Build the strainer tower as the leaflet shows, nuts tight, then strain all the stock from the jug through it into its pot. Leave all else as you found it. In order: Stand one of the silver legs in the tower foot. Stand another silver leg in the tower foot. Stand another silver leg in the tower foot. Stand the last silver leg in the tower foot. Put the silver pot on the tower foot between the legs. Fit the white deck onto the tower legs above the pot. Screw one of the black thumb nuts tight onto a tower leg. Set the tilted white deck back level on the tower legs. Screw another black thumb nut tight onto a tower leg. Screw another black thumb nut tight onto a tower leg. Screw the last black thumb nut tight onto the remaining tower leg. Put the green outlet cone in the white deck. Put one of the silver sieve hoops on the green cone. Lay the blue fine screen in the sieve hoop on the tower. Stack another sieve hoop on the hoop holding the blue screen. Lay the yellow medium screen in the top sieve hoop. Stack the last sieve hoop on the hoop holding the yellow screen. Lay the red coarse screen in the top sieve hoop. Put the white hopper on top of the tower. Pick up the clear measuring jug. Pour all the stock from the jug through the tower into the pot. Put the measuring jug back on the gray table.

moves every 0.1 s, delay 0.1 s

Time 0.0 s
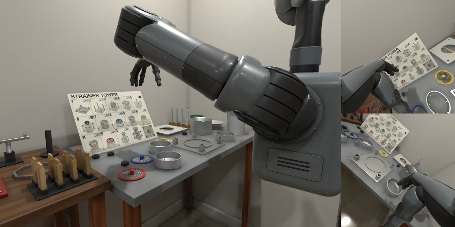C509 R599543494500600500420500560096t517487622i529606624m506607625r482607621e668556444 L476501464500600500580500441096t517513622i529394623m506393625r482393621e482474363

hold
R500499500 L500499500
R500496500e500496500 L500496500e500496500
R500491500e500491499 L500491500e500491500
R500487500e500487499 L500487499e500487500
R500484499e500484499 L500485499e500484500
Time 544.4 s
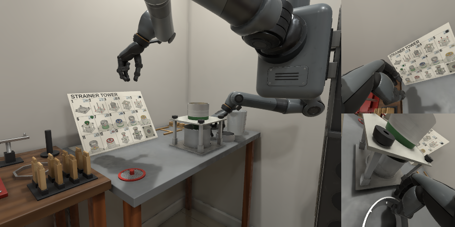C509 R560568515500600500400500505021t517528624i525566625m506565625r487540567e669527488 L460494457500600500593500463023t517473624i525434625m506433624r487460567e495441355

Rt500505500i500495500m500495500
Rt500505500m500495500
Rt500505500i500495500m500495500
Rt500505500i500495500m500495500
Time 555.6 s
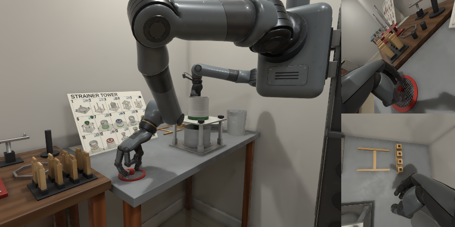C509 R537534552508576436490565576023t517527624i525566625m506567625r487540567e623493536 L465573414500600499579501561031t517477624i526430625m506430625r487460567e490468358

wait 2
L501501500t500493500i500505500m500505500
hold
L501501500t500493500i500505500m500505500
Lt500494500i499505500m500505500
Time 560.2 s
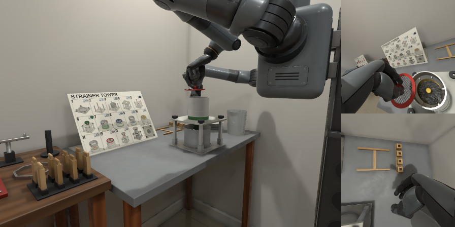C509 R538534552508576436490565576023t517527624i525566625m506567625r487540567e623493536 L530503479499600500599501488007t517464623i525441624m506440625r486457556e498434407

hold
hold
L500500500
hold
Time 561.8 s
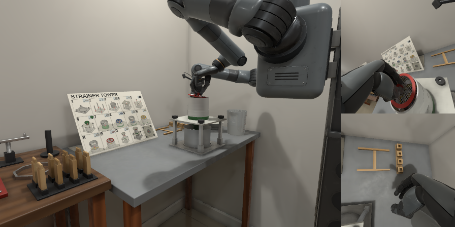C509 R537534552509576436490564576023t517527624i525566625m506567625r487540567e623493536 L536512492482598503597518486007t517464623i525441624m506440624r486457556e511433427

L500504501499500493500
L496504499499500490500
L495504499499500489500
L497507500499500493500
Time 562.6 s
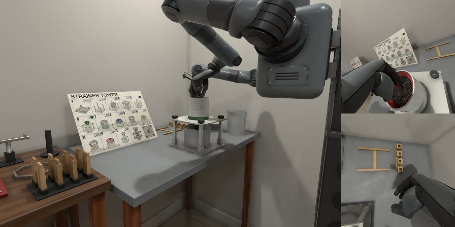C509 R537534552508576436490565576023t517527624i525566625m506567625r487540567e623493536 L536517493497600500599503485007t517464623i525441624m506440624r486457556e506437424

hold
hold
hold
hold
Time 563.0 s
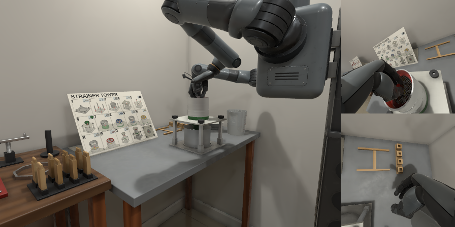C509 R537534552508576436490565576023t517527624i525566625m506567625r487540567e623493536 L536518493497600501599503486007t517464623i525441624m506440624r486457556e506438424

L500501500
hold
L500501499
hold
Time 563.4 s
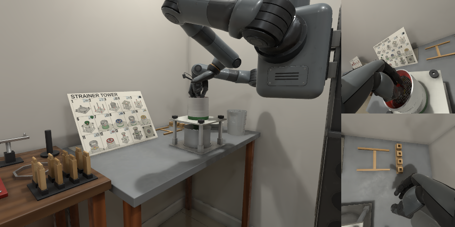C509 R537534552508576436490565576023t517527624i525566625m506567625r487540567e623493536 L536519493497600501599503486007t517464623i525441624m506440624r486457556e506438424

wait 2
Rt500498500i500502500m500501500 Lt500493498i500504499m500504499
Lt501500500i500501500m500501500
Rm500501500 Lt500501500i500499500m500499500
Lt500501500i500498500m500498500
Lt500502500i500498500m500498500
Lt500503500i500497500m500497500
Lt500509500i501492500m500492500r500501504
Lt500510500i501494500m500493500r500502506
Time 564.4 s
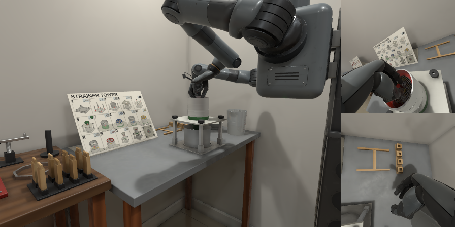C509 R537534552508576436490565576026t517525624i525568625m506568625r487540567e623493536 L536519493497600501599503486012t517466623i525439625m506437625r486457556e506438424

Lt500510500m500497500r500503507
Lt500508500r500501505
R500501501500498500500 L500495500r500500504
R500502504500495500500 L500484500
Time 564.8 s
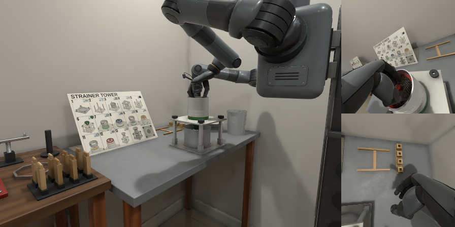C509 R537534552508576436490565576026t517525624i525568625m506568625r487540567e623493536 L536519493497600501599503486027t517475623i525433625m506432625r487460564e506438424

R499504506500490500500 L500475500t500498500r500500502e502486493
R498507507500486500500 L501472500t500496500e503483492
R498509508500484500500 L495474499
R497509509500483501500 L486477497500500499500
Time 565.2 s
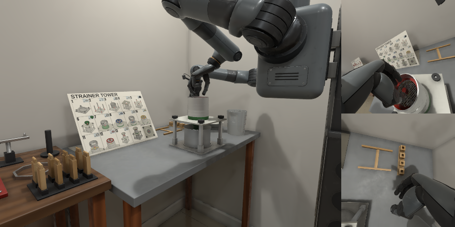C509 R537536555518576438480565574026t517525624i525568625m506568625r487540567e620493536 L536510493497600501599503486028t517477623i525433625m506432624r487460566e506434421

R497510509500482500500 L475478493t500499500
R497509508500482500500 L466476489499501499500
R498509508500482500500 L460476485
R499509508501482500500 L459477482500500499500
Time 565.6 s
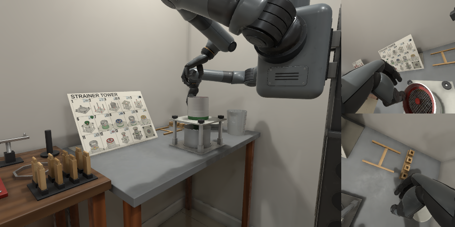C509 R537541559533576444461565565026t517525624i525568625m506568625r487540567e615493535 L525499490498600500599502485026t517475623i525433625m506432624r487460566e502430411

R500510508501482500500 L459478479500500499500
R500509509500482501500 L459479477500501499500e492496457
R500509509500482501500 L460482476
R500510509500482500500 L460483473
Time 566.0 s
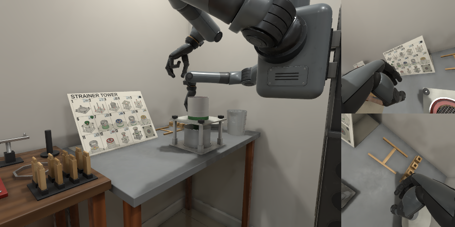C509 R537545563547577456444564552026t517525624i525568625m506568625r487540567e611492535 L507489482499600500599501484026t517475623i525433625m506432624r487460566e496428393

R501509508500482500500 L461485471499500499500
R501509508500482500500 L462486468499501499500
R502509508500482500500 L465489468500501499500e503504458
R503508508500482500500 L469492468e506504462
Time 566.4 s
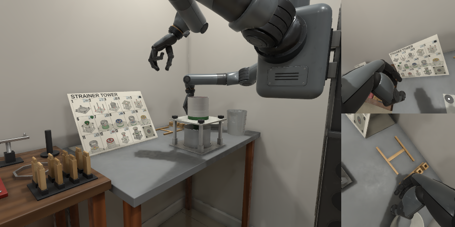C509 R537549568557576471432564535026t517525624i525568625m506568625r487540567e607492534 L489482469500600500599500483026t517475623i525433625m506432624r487460566e495430374

R503508508500482501500 L475494471e506505468
R504509508500482501500 L482497478
R505508509500482500500 L490498486500501500500
R505508509500482500500 L496499494
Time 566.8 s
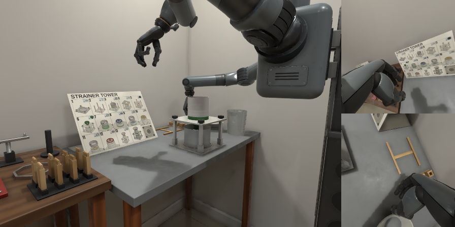C509 R539553572563577487425564515026t517525624i525568625m506568625r487540567e605492533 L477480457500600500598500483026t517475623i525433625m506432624r487460566e497432359

R506507508500482500500
R507507508500482500500
R508506508500483500500
R508505507500485500500
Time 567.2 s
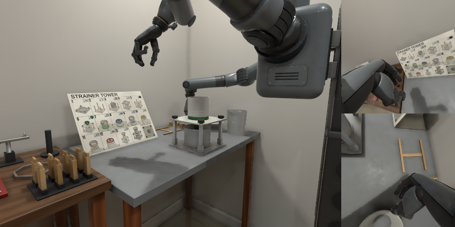C509 R541556576564577505423564493026t517525624i525568625m506568625r487540567e604492533 L476479455500600500598500482026t517475623i525433625m506432624r487460566e498433357

R507504505500487500500
R505503503500490500500
R503502502500494500500
hold
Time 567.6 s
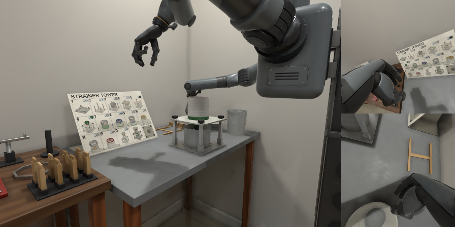C509 R544558579562577518426564479026t517525624i525568625m506568625r487540567e607493533 L476479455500600500598500482026t517475623i525433625m506432624r487460566e498433357

hold
hold
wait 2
R507503500
R513508500
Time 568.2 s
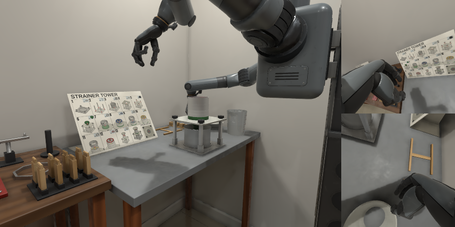C509 R544558579561577519427564477026t517525624i525568625m506568625r487540567e607493533 L476479455500600500598500482026t517475623i525433625m506432624r487460566e498433357

R516512502
R514514503499499500500
R512515504
R510513503500500500500
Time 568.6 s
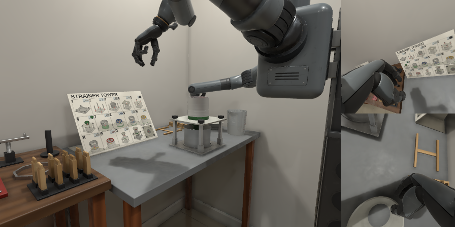C509 R551564580561577519427564476026t517525624i525568625m506568625r487540567e612495534 L476479455500600500598500482026t517475623i525433625m506432624r487460566e498433357

R506507501
R502502500
hold
hold
hold
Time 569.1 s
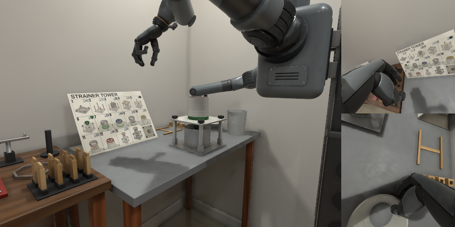C509 R553567581561577519427564477026t517525624i525568625m506568625r487540567e614496534 L476479455500600500598500482026t517475623i525433625m506432624r487460566e498433357

Rt500506500i499494500m500495500
hold
Rt500506500i499494500m500495500
Rt500506500i499494500m500494500
Rt500505500i499494500m500495500
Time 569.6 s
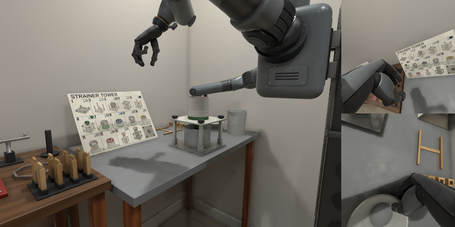C509 R553567581561577519427564477015t517531624i525562625m506563625r487540567e613496534 L476479455500600500598500482026t517475623i525433625m506432624r487460566e498433357

Rt500505500i499494500m500494500
Rt500505500i499493500m500494500
Rt500506500m500494500
Rt500506500i500495499m500495500
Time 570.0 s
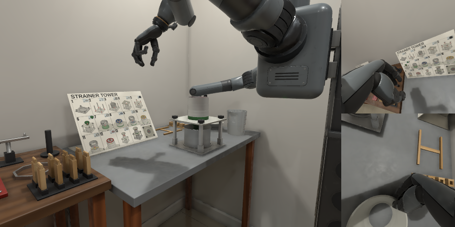C509 R553567581561577519427564476002t517537624i524555626m506555625r487540567e613496534 L476479455500600500598500482026t517475623i525433625m506432624r487460566e498433357

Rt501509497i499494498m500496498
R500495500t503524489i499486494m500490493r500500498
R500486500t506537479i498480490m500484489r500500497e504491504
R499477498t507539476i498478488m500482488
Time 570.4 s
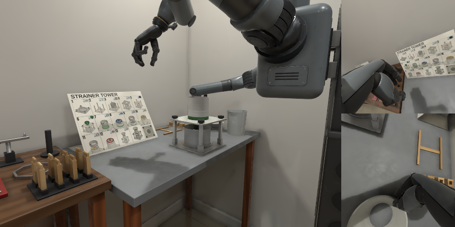C509 R553565581561577519427564476000t516539624i524553625m506553624r487540566e614496534 L476479455500600500598500482026t517475623i525433625m506432624r487460566e498433357

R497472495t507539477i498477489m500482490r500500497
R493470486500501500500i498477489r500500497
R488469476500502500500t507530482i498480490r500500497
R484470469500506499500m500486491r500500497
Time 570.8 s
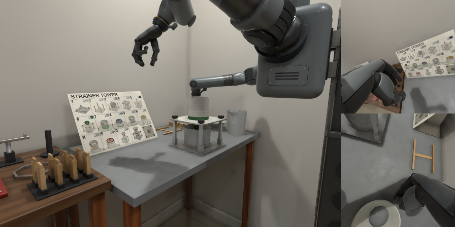C509 R551553577561577519426564477000t516547620i524551625m506548622r487540562e617491536 L476479455500600500598500482026t517475623i525433625m506432624r487460566e498433357

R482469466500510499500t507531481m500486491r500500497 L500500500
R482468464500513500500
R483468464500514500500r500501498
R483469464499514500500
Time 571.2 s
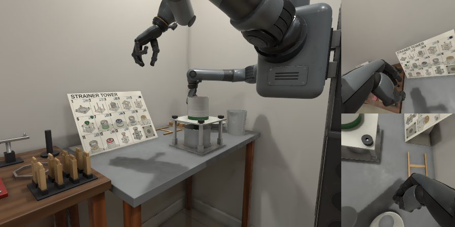C509 R543539561563577510424564489000t516548621i524551625m506548622r487541558e617489537 L476479455500600500598500482026t517475623i525433625m506432624r487460566e498432358

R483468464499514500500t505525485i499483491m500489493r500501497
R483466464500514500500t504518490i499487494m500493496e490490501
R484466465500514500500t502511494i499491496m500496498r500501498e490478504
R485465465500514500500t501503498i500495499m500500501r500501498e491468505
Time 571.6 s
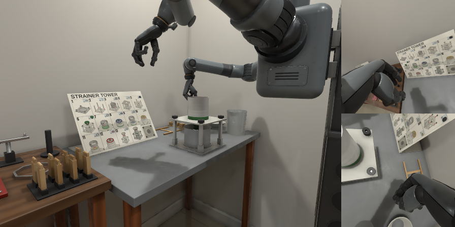C509 R536525545564577496423564505000t516547620i524552625m506549622r487542556e613486537 L476479455500600500598500482026t517475623i525433625m506432624r487460566e498433358

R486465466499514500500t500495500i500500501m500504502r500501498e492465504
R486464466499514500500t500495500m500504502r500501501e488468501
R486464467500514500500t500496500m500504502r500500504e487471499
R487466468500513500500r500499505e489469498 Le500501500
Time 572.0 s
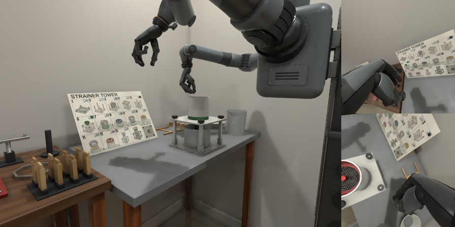C509 R530509529562577483426564521000t516542621i524552625m506552624r486543555e609472538 L476479455500600500598500482026t517475623i525433625m506432624r487460566e498432358

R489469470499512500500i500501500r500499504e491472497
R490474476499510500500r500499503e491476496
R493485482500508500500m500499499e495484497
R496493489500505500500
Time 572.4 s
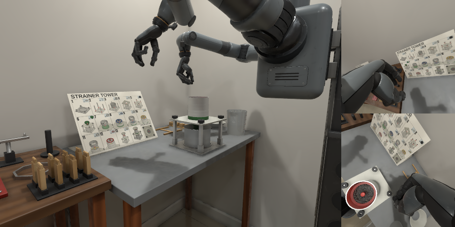C509 R526497517558576472431565533000t515540621i524550625m506553625r487542560e604460537 L476479455500600500598500482026t517475623i525433625m506432624r487460566e498433358

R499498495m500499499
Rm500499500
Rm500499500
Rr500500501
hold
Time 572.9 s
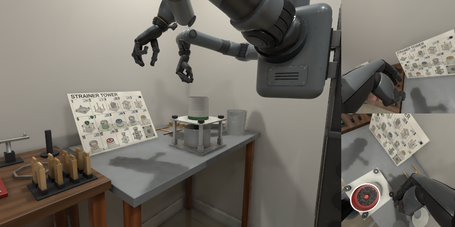C509 R525496514558576471432565535000t515540621i524550625m506552625r487541561e603458537 L476479455500600500598500482026t517475623i525433625m506432624r487460566e498433358

hold
R503505509500498500500t501500500i500505501m500501499
R507510519500495500500t501493501i501507501m500507500r500499502
R510517528500492500500t501486501i501516501m500514500r500499504
R513521533500490500500t500484501i502516501m500515501r500499505
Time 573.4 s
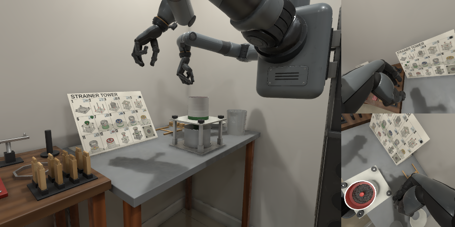C509 R527499520559576474430565531001t516536621i524552625m506556624r487541562e605459537 L476479455500600500598500482026t517475623i525433625m506432624r487460566e498433358

R514525535500488500500t500489501i501516500
R514528537500488501500t500496500i501509499
R514531536500488500500t501499501m500501500
R514532535500488500500t501501501
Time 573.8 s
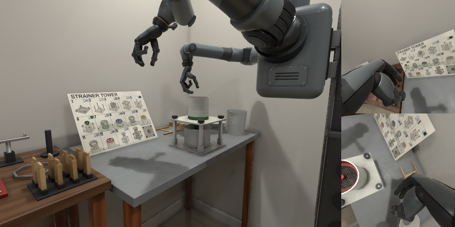C509 R533511536562577484426564518028t516524622i526569625m506568625r487540567e611463539 L476479455500600500598500482026t517475623i525433625m506432624r487460566e498433358

R513533534500488500500i500499500
R513534534501488500500i500499500e507508501
R512534532501488500500
R512534531500488500500t500501500i500499499
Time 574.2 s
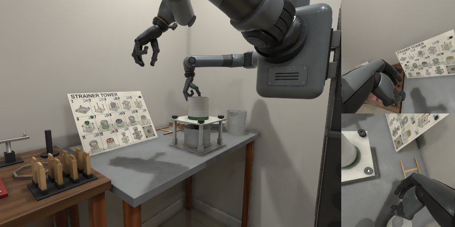C509 R538525552564576496424565504028t517525623i526569625m506568625r487540567e614468540 L476479455500600500598500482026t517475623i525433625m506432624r487460566e498433357

R512535530500488501500
R513537530500487501500
R513537530501487500500
R512537529501488500500
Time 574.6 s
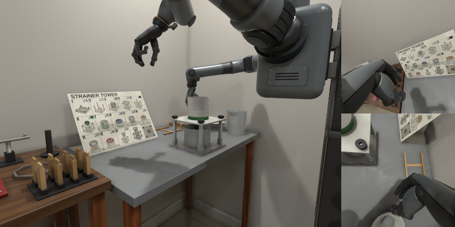C509 R543541565564577508424564490026t517525623i525568624m506568625r487540567e615474539 L476479455500600500598500482026t517475623i525433625m506432624r487460566e498433357

R511533526500489500500
R511530524500490500500
R508522519501492501500
R506515513501495500500
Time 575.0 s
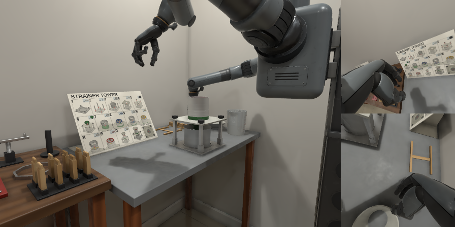C509 R548555577562577517427564478026t517525623i525568624m506568625r487540567e612480538 L476479455500600500598500482026t517475623i525433625m506432624r487460566e498433358

R503507506500497500500
hold
hold
hold
hold
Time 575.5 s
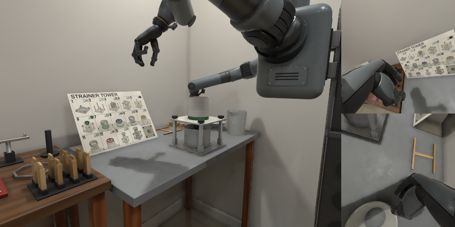C509 R549558580561577520427564475026t517525623i525568624m506568625r487540567e611482538 L476479455500600500598500482026t517475623i525433625m506432624r487460566e498433358

R507507503
R514515505501501500500
R516518505
R514516505e507502500
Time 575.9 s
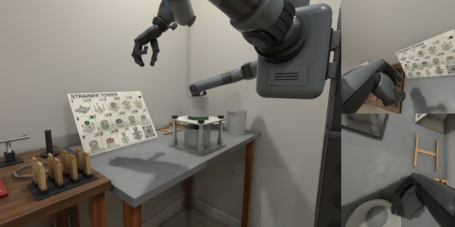C509 R553562581561577520427564477026t517525623i525568624m506568625r487540567e613483538 L476479455500600500598500482026t517475623i525433625m506432624r487460566e498433358

R513515504
R510512503
R506507501
R502502501
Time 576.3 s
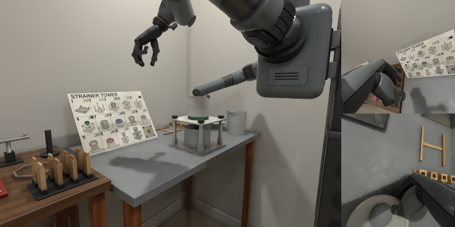C509 R558568583561577520427564477026t517525623i525568624m506568625r487540567e616485538 L476479455500600500598500482026t517475623i525433625m506432624r487460566e498433358

hold
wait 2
R501501500t500504500i500497500m500495499
R502502500m500495499
Rt500504500i500497500m500495500
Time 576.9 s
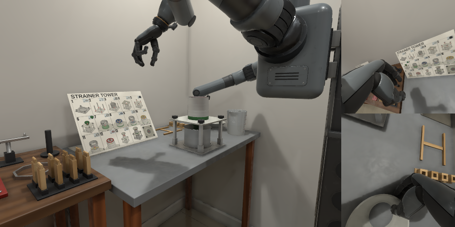C509 R558569583561577520427564477025t517526623i525567624m506567625r487540567e616485538 L476479455500600500598500482026t517475623i525433625m506432624r487460566e498433358

Rt500504500i500497500m500496500
Ri500497500m500496500
Rt500504500i500497500m500495500
Rt500504500i500496500m500496500
